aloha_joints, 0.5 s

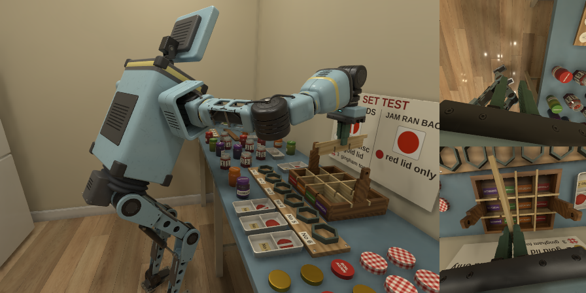R joints 140 91 -90 82 -94 106 12, 387 -667 225, 5 -3 -100, 37 93 -1, 5. L joints 121 75 -67 138 109 -106 114, 329 312 224, -1 0 -100, 75 -66 -1, 22. Torso joints 372. Base. Camera -410 -960 460, 62 72 -32, 76 -65 -1
[2.116, 1.306, -1.165, 2.400, 1.909, -1.858, 1.992, 0.20, 2.435, 1.584, -1.573, 1.429, -1.644, 1.857, 0.213, 0.04, 0.372, 0.000, 0.000, 0.000]

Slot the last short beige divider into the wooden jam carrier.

[2.116, 1.307, -1.165, 2.400, 1.909, -1.858, 1.991, 0.20, 2.274, 1.656, -1.667, 1.375, -1.632, 1.596, 0.246, 0.00, 0.372, 0.000, 0.000, 0.000]
